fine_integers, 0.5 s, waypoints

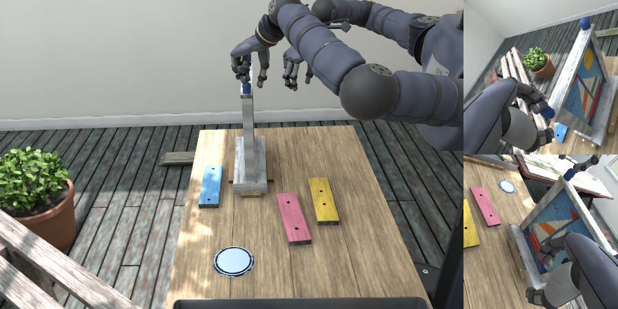R 428 -210 262, 0 0 -100, 74 67 0, 47, tips 15 16 124, 24 78 126, 6 78 125, -10 40 66, -21 39 60. L 567 0 360, 3 -2 -100, -79 61 -4, 31, tips 15 -23 125, 24 -70 125, 6 -68 124, -10 -40 66, -21 -39 60. Base. Camera 524 1023 779, 9 -84 -53, -100 -7 -5
42799,-20961,26179,12756,28698,-13,4704,1496,1589,12420,2387,7773,12550,636,7815,12540,-999,4029,6582,-2149,3864,5966,56679,-22,36008,-13814,28047,-517,3092,1503,-2311,12453,2433,-6983,12522,598,-6823,12391,-978,-4029,6576,-2142,-3877,5975,0,0,0

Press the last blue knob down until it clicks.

43016,-20973,26136,12762,28715,-24,4752,1502,1643,12420,2382,7735,12545,631,7862,12555,-1003,4034,6545,-2125,3860,5969,52682,2047,37944,-13865,28232,13,4753,1513,-1684,12449,2338,-7767,12559,667,-7991,12620,-981,-3965,6520,-2119,-3869,5975,-2,0,-2
